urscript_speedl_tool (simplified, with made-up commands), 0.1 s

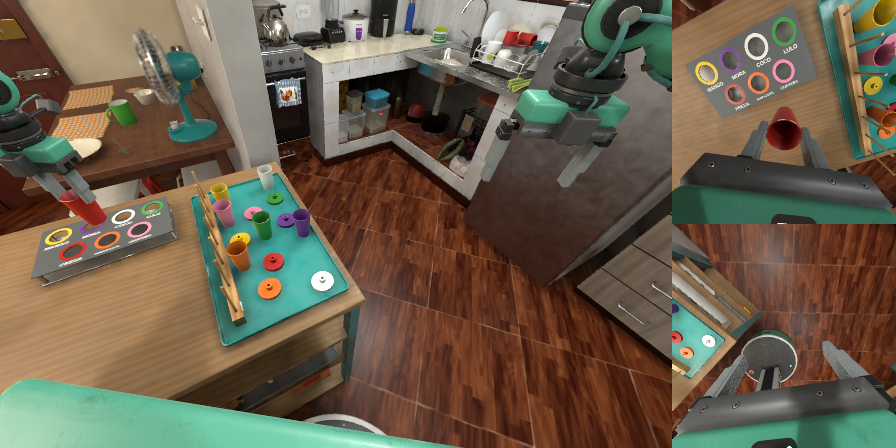R 307 254 351, 0 100 0, 99 0 -13, 110. L -533 352 415, 0 100 0, 100 0 -8, 47. Base. Camera 578, 0 72 69, 100 0 0

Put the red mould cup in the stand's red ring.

right: speedl(in_tool([0.000, 0.000, 0.000, 0.00, 0.00, 0.00]), a=5)
right: rq_move(0)
left: speedl(in_tool([-0.019, -0.236, 0.030, 0.00, 0.00, 0.00]), a=5)
left: rq_move(170)
set_base([0.000, 0.000, 0.00])
